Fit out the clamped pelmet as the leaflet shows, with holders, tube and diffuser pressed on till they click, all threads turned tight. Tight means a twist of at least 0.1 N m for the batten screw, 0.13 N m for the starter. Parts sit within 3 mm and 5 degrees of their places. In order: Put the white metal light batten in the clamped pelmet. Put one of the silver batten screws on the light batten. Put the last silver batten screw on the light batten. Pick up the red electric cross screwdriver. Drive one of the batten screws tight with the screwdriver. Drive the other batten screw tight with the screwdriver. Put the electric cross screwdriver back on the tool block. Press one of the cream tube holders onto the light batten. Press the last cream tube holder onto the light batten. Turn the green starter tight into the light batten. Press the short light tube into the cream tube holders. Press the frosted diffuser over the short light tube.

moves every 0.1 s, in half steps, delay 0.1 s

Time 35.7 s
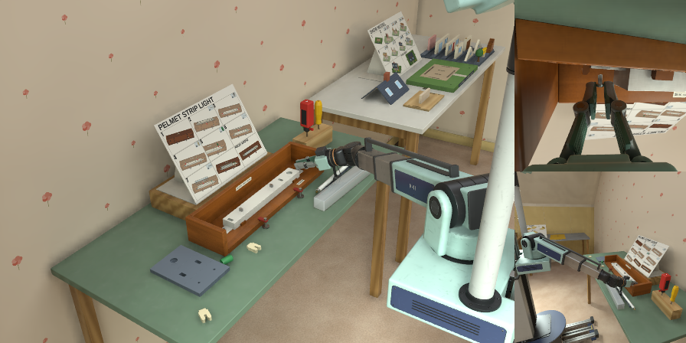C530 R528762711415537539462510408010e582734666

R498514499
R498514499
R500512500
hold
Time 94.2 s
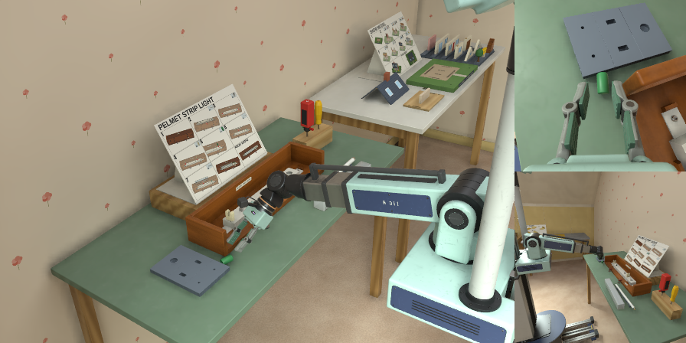C530 R471759589435567465442487581031e528715595

R486530497499498497500
R480540496
R481542494500498496500
R482540495
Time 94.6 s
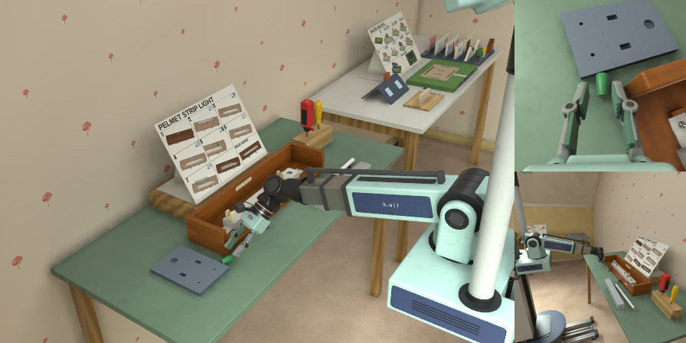C530 R468766588437568464441488580031e524720595

R484534496502498497500
R490522497
hold
hold
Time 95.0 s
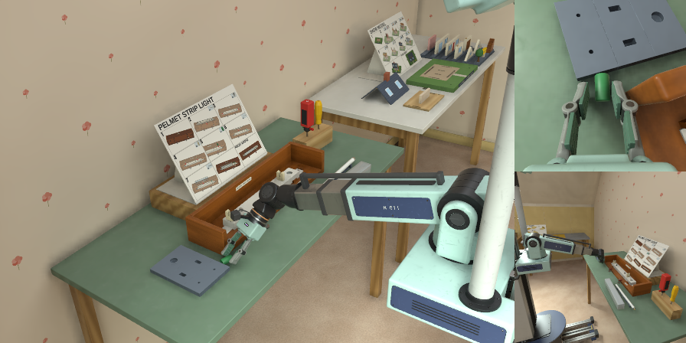C530 R466770587438569464440488579031e521723595

hold
R500500500500500500469
hold
hold
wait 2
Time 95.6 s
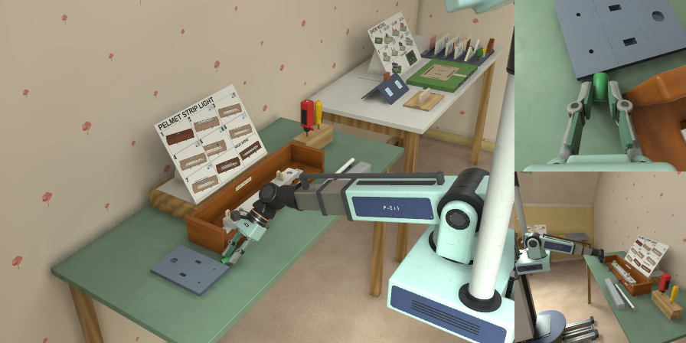C530 R466770587438569464440488579020e521723595

hold
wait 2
R502468501497504498500
R505432503491508495500
R510394506482518488500
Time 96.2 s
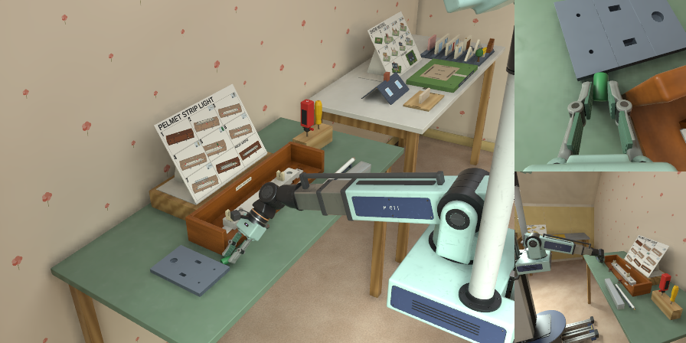C530 R466767588438569464441490580020e522719595

R516376513471528482500
R524376534461536476500
R535390561455542470500
R545418591449546467500
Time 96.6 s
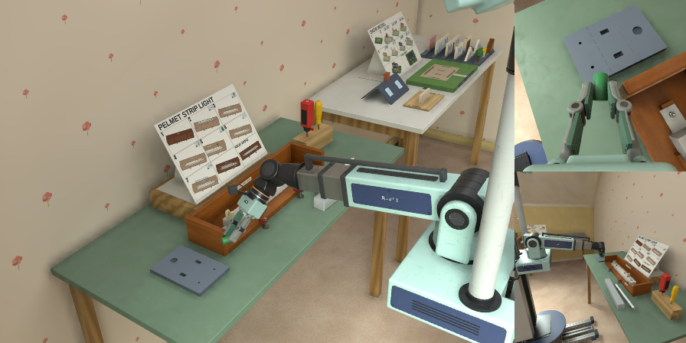C530 R470746591440570462457512589020e524701600

R552448611449550465500
R555476624446554461500
R555494627445556458500
R555504624446556457500
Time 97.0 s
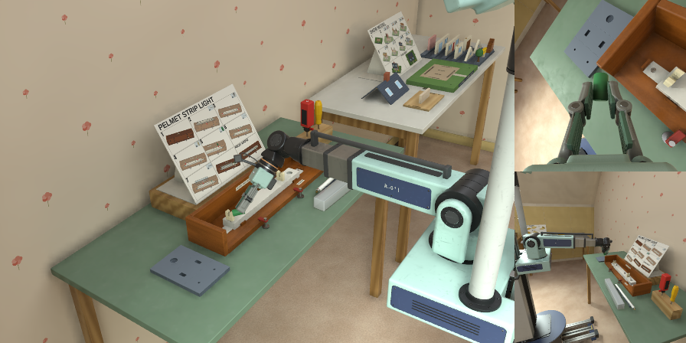C530 R479737611443570457492547588020e530695620

R554506621449556456500
R551506618449556456500
R550504617450556454500
R551506615450556454500
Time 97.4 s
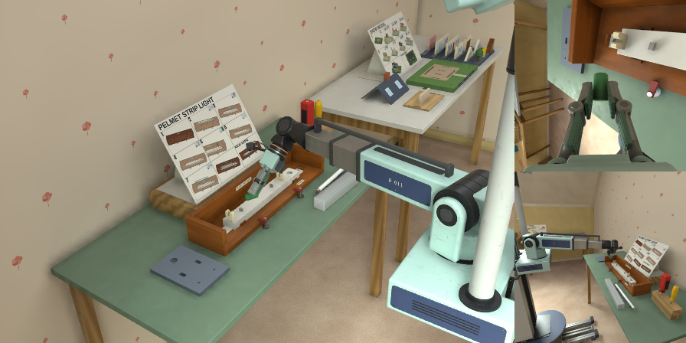C530 R489737633447571454536568563020e534696642

R551504615451556452500
R552506616452556450500
R553504619452556450500
R554504621455556450500
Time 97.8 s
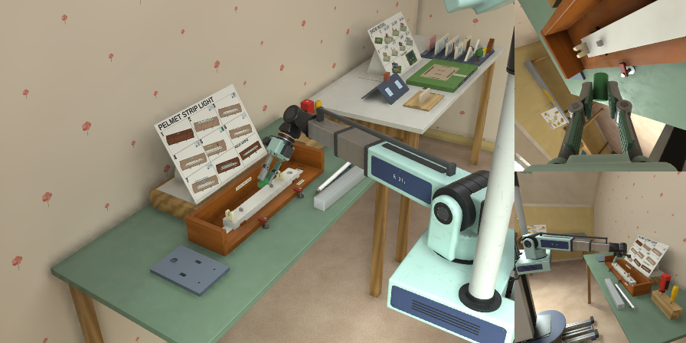C530 R498738654451571450572565523020e539696664

R555504624456556451500
R554506629456554451500
R556508630458552452500
R558512631462548454500
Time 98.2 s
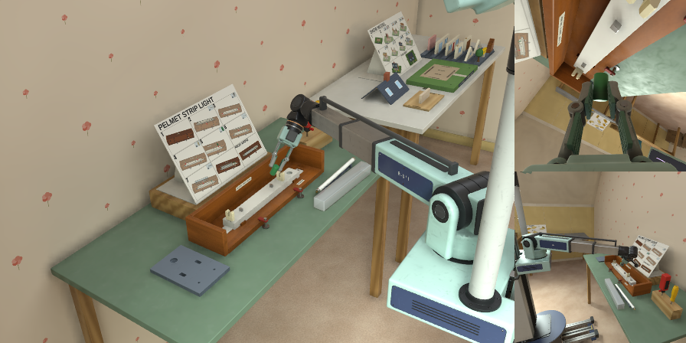C530 R508739677455571446589540479020e545698688

R556520625467544457500
R549540610473538462500
R537560587478532470500
R522572551487522479500
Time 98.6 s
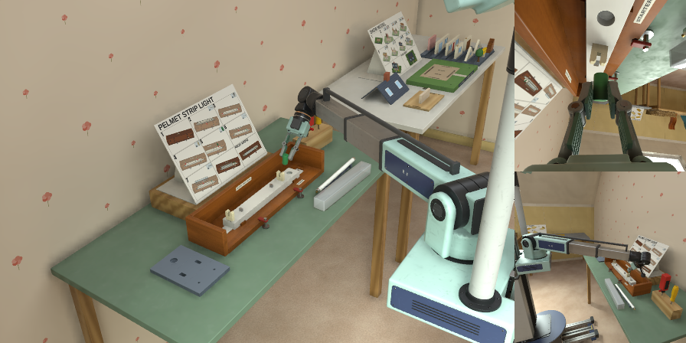C530 R517744698459571443586509450020e550703709

R511570522493512487500
R503548504
R500522500499502497500
hold
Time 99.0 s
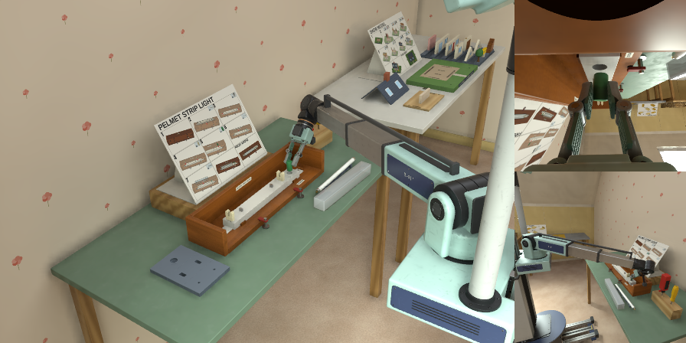C530 R519755703460571442582500443020e551712712

R500500500
hold
hold
R498500499503494506500
R498500499506490510500
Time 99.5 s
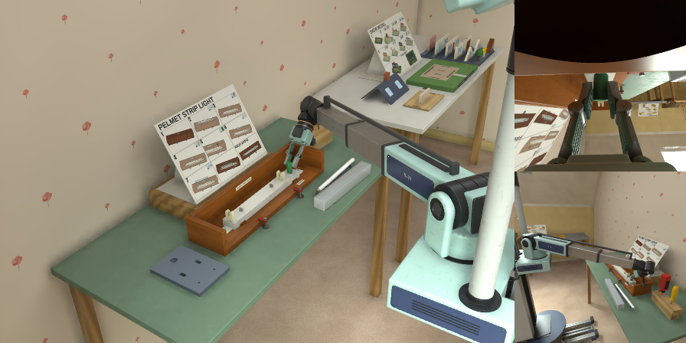C530 R519755703460571442583501444020e551712712

R498502499
R498504499503496504500
R500508500
R500510500
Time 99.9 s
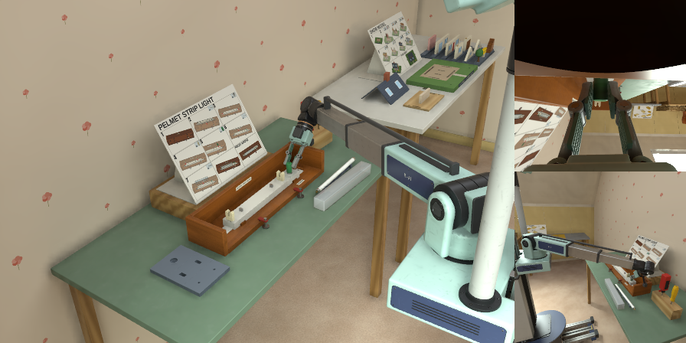C530 R519756703459571443584505447020e551712712

R500510500
R500510500
R500512500
R500512500
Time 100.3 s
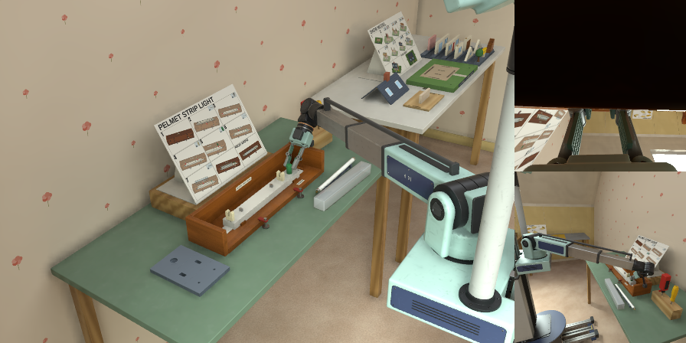C530 R519758703459571443584505447020e551714712

R500512500
R500510500
hold
R500500500
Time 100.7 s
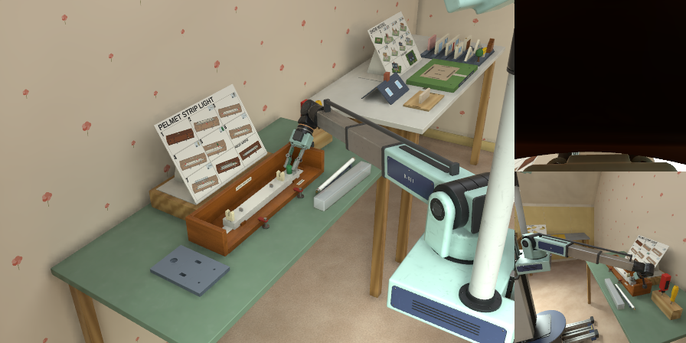C530 R519759703459571442584505447020e551715712

hold
hold
hold
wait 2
R501500498500514500500
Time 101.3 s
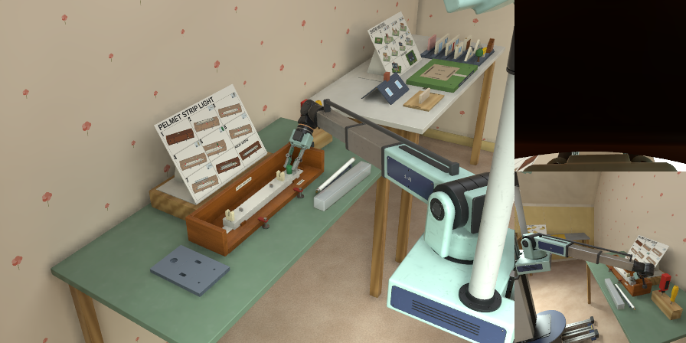C530 R519759703459571442584505447020e551715712

R502500497500530500500
R502500497500540500500
R502500497500542500500
R502500497500544500500
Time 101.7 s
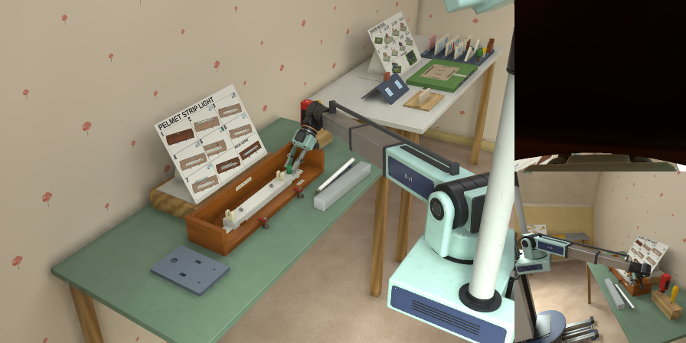C530 R520759702448571452571505430020e557715706

R502500497500544500500
R502500497500544500500
R502500497500544500500
R502500497500544500500
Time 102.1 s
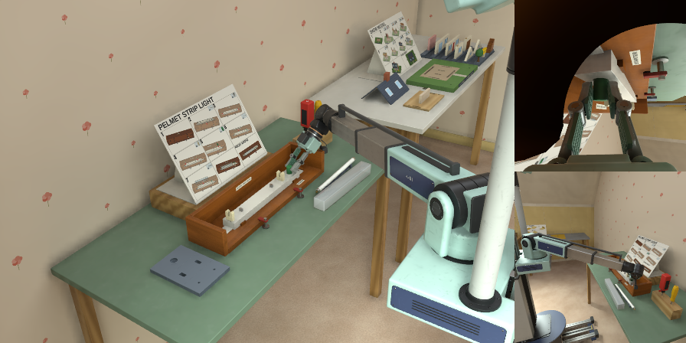C530 R520759702437571469549505413020e564715696

R502500497500542500500
R500500496500542500500
R500500496500542500500
R500500496500544500500
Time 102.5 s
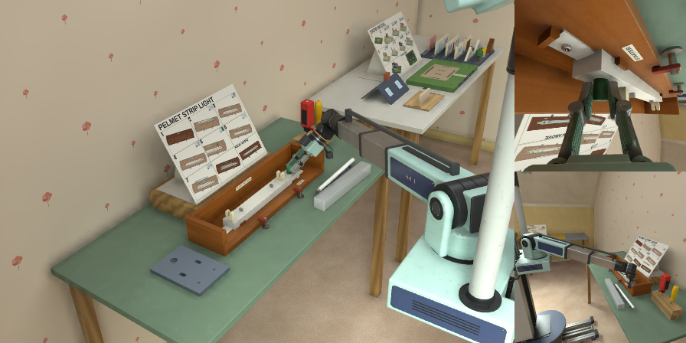C530 R521759701430571489521505402020e567714685

R500500496500544500500
R500500496500544500500
R500500496500542500500
R500500496500542500500
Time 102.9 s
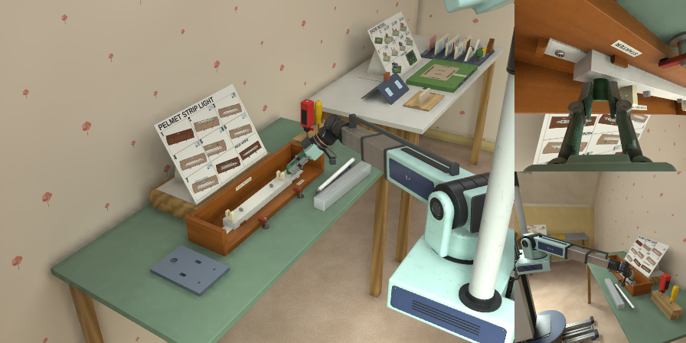C530 R521759700430571506497505400020e569714673

R500500496500542500500
R498500495500544500500
R497500496500544500500
R497500496500544500500
